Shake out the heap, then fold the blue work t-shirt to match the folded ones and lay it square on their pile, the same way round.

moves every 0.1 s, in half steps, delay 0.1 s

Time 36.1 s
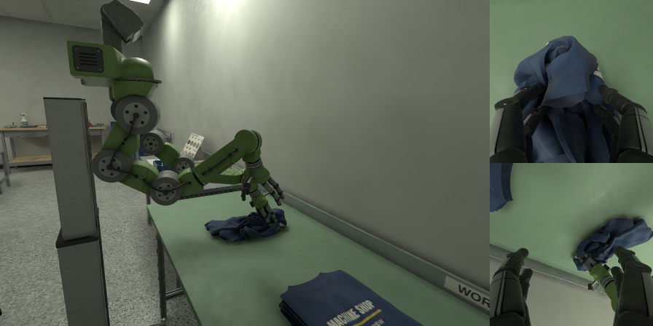C513 R522585481525591534412507546126t518426647i518574647m482574647r482426647e440565445 L537640552547588507529492405104t518560647i518439647m482444648r482557648e433568536

Lm500487496
Li500501500m500492498
Lm500495498
Lm500497499
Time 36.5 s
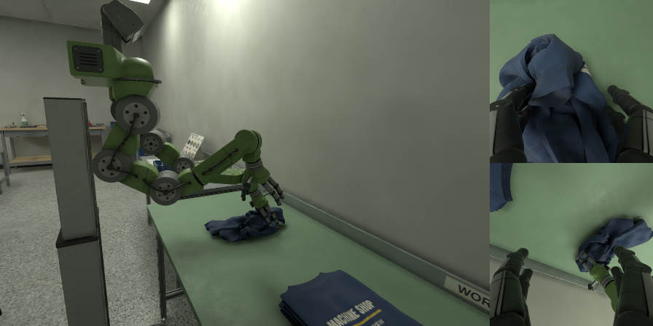C513 R522585481525591534412507546126t518426647i518574647m482574647r482426647e440565445 L537640552547588507529492405111t518563647i518437647m482433645r482563647e433568536

Lm500499500
Lm500500501
Lm500501501
Lm500502501
Lm500502500
Lm500503500
hold
Lm500501501
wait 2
Lm500501500
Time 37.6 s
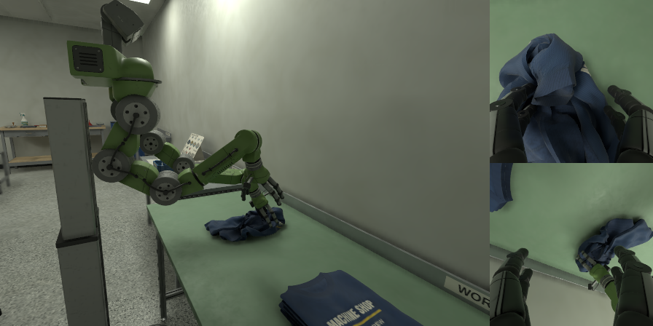C513 R522585481525591534412507546126t518426647i518574647m482574647r482426647e440565445 L537640552547588507529492405110t518563647i518437647m482437647r482563647e433568536

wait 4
L496496501
hold
hold
L498498499
hold
L496494499t500502500i500497500m500497500r500503500
L486472498t500508500i500491500m500491500r500509500
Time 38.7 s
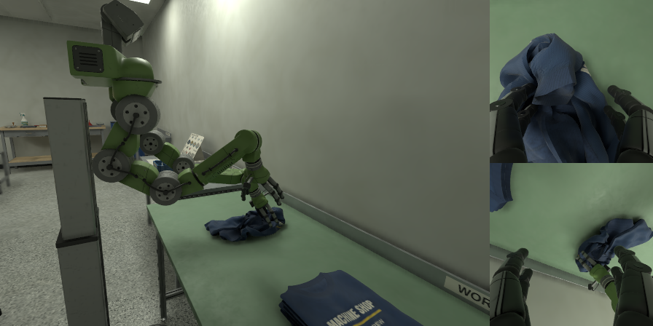C513 R522585481525591534412507546126t518426647i518574647m482574647r482426647e440565445 L537640552547588507529492405110t518563647i518437647m482437647r482563647e433568536

L474450496t500510500i500490500m500489500r500511500
L468440494i500493500m500493500
L470438495
L471438497
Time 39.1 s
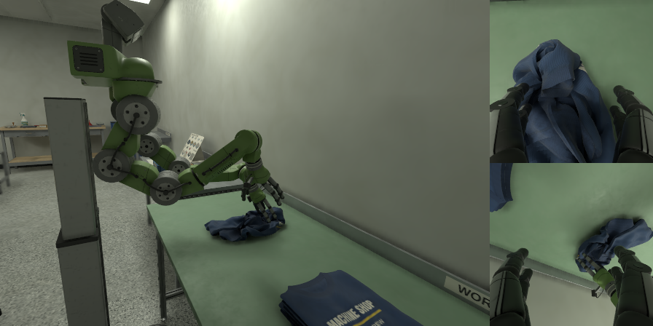C513 R522585481525591534412507546126t518426647i518574647m482574647r482426647e440565445 L532629551547588507529492405126t518574646i518426646m482426647r482574646e425573535

L473440498
L475438500499498502500
L475438500500498500500
Re502498501 L472438502e492506499
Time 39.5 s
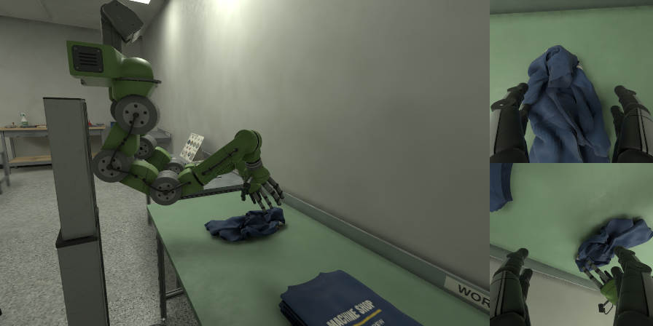C513 R522585481525591534412507546126t518426647i518574647m482574647r482426647e440565445 L527616551547588507530492405126t518574647i518426647m482426647r482574647e421574535

L472438502500498500500
L472436504
L473438504502498501500
L473438504
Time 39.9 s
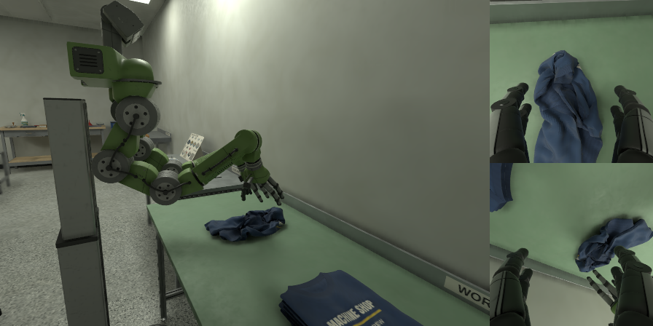C513 R522585481525591534412507546126t518426647i518574647m482574647r482426647e440565445 L521603551548588508531492405126t518574647i518426647m482426647r482574647e419574535

L475438507502498501500
L474438509
L474438509500498500500
L474438509500498500500
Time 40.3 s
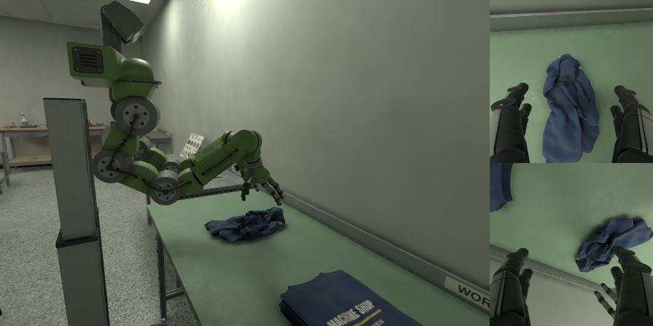C513 R522585481525591534412507546126t518426647i518574647m482574647r482426647e440565445 L516589552548587509532493405126t518574647i518426647m482426647r482574647e419572535

L474438511
L474438511503498499500
L476440511
L475440513
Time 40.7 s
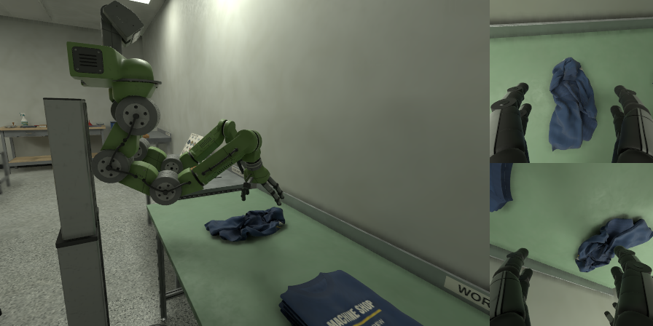C513 R522585481525591534412507546126t518426647i518574647m482574647r482426647e440565445 L511576554549587511533493406126t518574647i518426647m482426647r482574647e420568536

L477442514500498500500
L485464508
L493488502
L497498501
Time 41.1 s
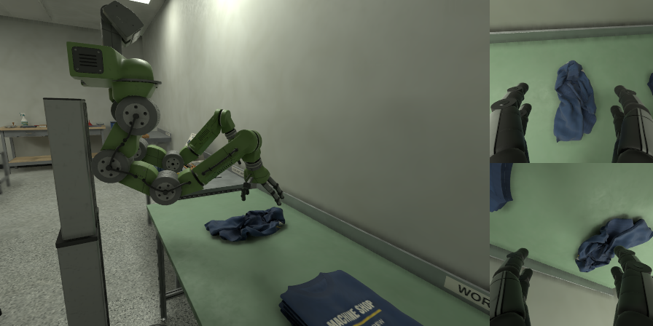C513 R522585481525591534412507546126t518426647i518574647m482574647r482426647e440565445 L507567556549587511534493406126t518574647i518426647m482426647r482574647e421564537

hold
hold
hold
R495506523499502502500t500505500i500495500m500495500r500505500 L487500527494488500500
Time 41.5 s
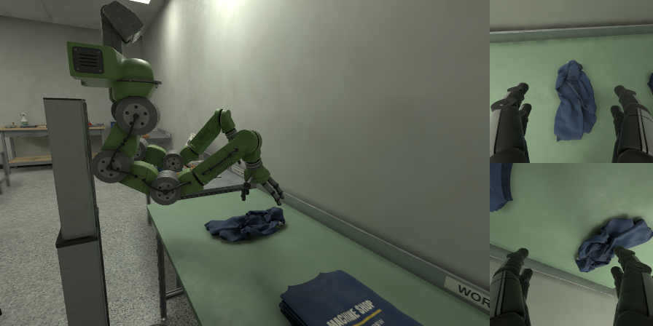C513 R522585481525591534412507546126t518426647i518574647m482574647r482426647e440565445 L507567557549587511534493406126t518574647i518426647m482426647r482574647e421564537

R495512549496506505500t500511500i500489500m500489500r500511500 L478504556487476500500
R495516561496506507500t500511500i500489500m500489500r500511500 L476506570483472501500
R493518563496506507500t500509499i500489499m500489499r500511499 L476506568483472501500
R493520563496506505500t500506500i500489500m500489500r500511500 L479506560485470500500
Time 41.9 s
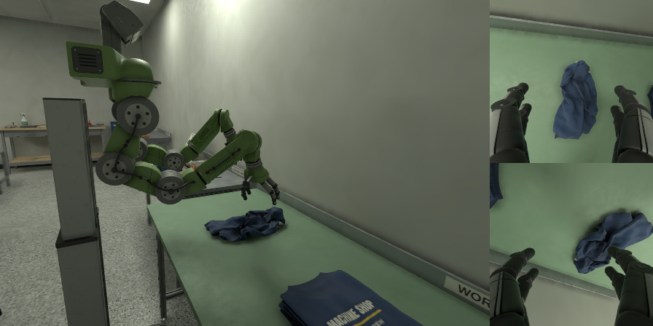C513 R521588492522593530413505550105t518439647i518560647m482560647r482440647e443565449 L503568570546588510551483416126t518574647i518426647m482426647r482574647e420564543

R493522563496506505500t500505500i500489500m500489500r500511500 L482506555485470500500
R493522563496506505500t500506500i500488500m500488500r500512500 L484506550485472501500
R492524567496508505500t500507500i500489500m500489500r500511500 L486506546485474501500
R491526568496506505500t500508500i500489500m500489500r500511500 L490506545487476500500
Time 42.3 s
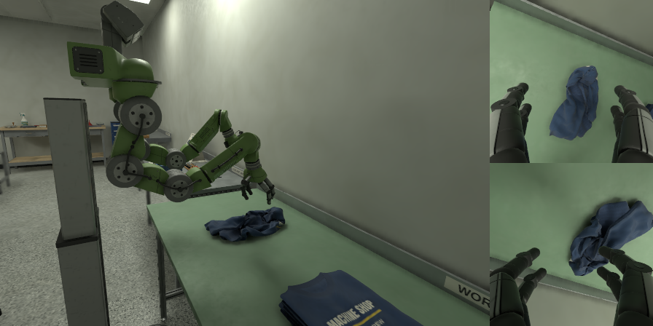C513 R520594507520595526416503554083t518447647i518546647m482546647r482454647e446566455 L500570581543590510568475431126t518574647i518426647m482426647r482574647e419563549

R490528570496506505500t500508500i500488500m500488500r500512500 L492510544487476500500
R493528569496506505500t500509500i500488500m500488500r500512500 L494510540487476500500
R493528569494506505500t500509500i500495500m500495500r500505500 L492510537487476500500
R492532567496506505500t500509500i500495500m500495500r500505500 L493508536487476500500
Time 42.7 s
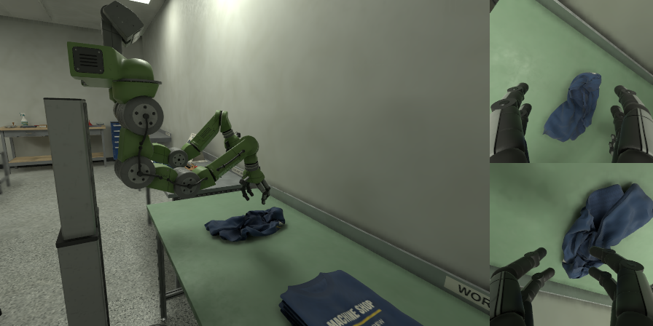C513 R518600522516596520418502558060t518458647i518534647m482534647r482466647e451565463 L499572590541591508579469447126t518574647i518426647m482426647r482574647e420563554

R492534565497506503500t500511500 L494510532485476500500
R496534560497506503500t500504499i500491498m500491498r500509498 L497508530485474500500
R497536556497504503500t500515497i500475493m500475493r500525493 L496510526485474501500
R499538550499504504500t500503500i500501500m500501500r500499500 L495510523485472501500
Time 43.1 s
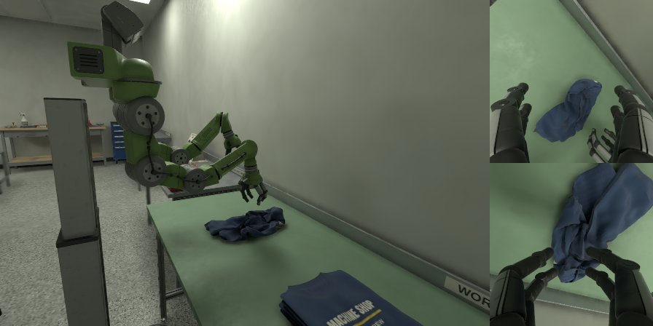C513 R517609536514598516421501561038t518469646i518523645m482523645r482477645e454564472 L498575597540592506587464467126t518574647i518426647m482426647r482574647e421562558

R498538546499502504500i500508502m500508502r500492502 L495510522485470500500
R500538540499502502500 L496510520485470500500
R499540537499502502500 L496510518485472501500
R502540534499502502500 L498510514487472502500
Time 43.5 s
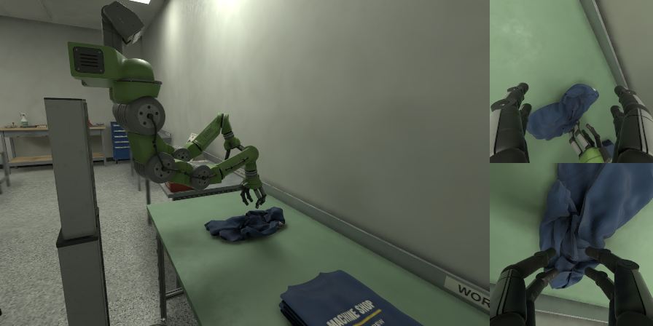C513 R517618546512598514422500563044t518470646i518530647m482530647r482470647e458563479 L497578602538592503592462491126t518574647i518426647m482426647r482574647e421562561

R503538530499502502500 L498510512487474500500
R501524515 L498506506492482499500
hold
hold
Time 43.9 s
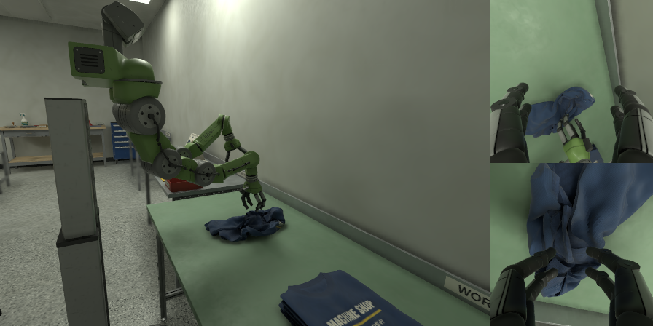C513 R518623550511599513423500563045t518470646i518530647m482530647r482470647e459562483 L497580604537593502593463506126t518574647i518426647m482426647r482574647e421562563

L497496495
hold
hold
hold
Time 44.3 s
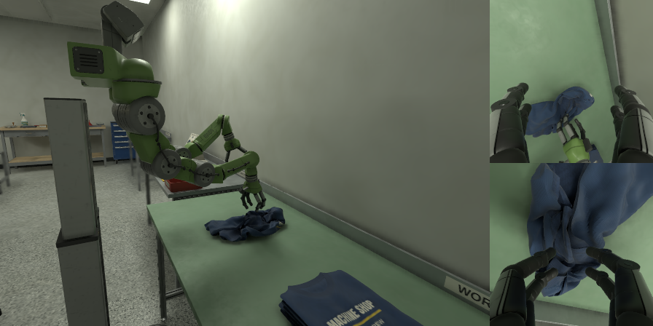C513 R518623550511598514423500563045t518470646i518530647m482530647r482470647e459562483 L497579604537593503592462506126t518574647i518426647m482426647r482574647e421562562

L501498496
R499498496
hold
hold
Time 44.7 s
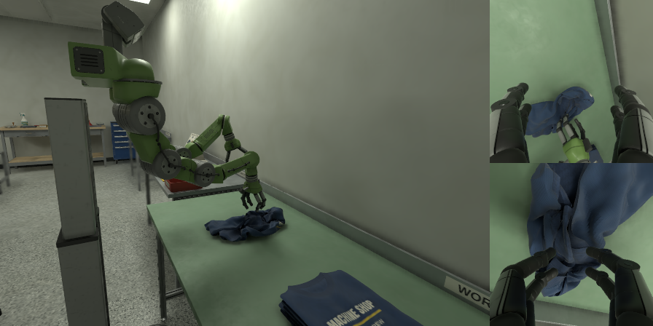C513 R518623550511598514423500563045t518470646i518530647m482530647r482470647e459562483 L498580604537593502593463506126t518574647i518426647m482426647r482574647e422562562

hold
R499508497497498501500t500505500i500495500m500495500r500505500
R499520496495498503500
R499524496495496503500t500505500i500495500m500495500r500505500
